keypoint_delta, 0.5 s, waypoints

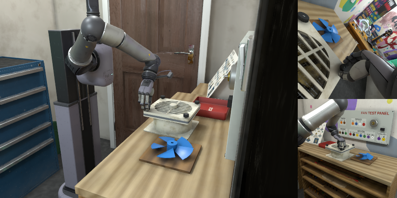R -5 353 916, 0 100 0, -35 0 -94, 26, tips 12 20 104, 20 59 105, 5 59 105, -8 34 56. Base. Camera 463, 0 33 94, 100 0 0

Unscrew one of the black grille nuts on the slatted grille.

R500501500497500492503500507t500504500i500496500m500495500r500500500 B500500500
